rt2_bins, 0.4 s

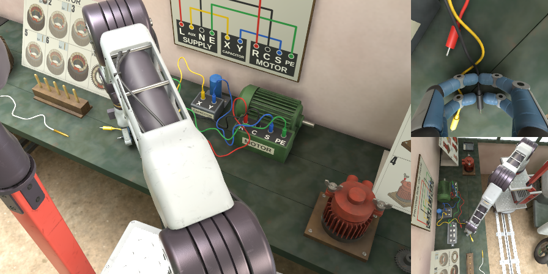R 661 454 -1, 2 -3 -100, -80 -61 0, 0, tips 19 -9 132, 18 6 133, -18 13 130, -18 -14 130. Base. Camera -11 -83 965, 59 26 -76, 37 -93 -2

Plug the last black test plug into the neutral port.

0 128 128 128 128 128 128 255 128 139 118 128 112 113 128 111 116 128 145 115 128 128 128
